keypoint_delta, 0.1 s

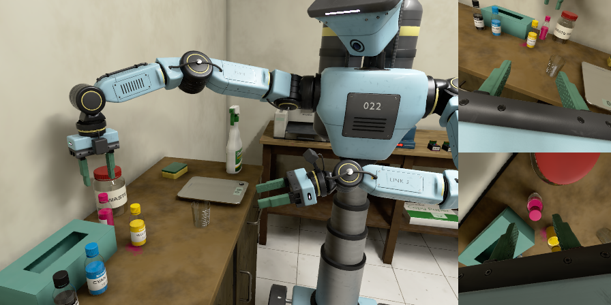R -343 338 754, 0 100 0, 69 0 72, 55. L 83 359 693, -97 26 3, 3 1 100, 72. Camera 500, 0 33 94, 100 0 0

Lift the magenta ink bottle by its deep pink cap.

R501514499503500503497500497 L500500500500500500500500500
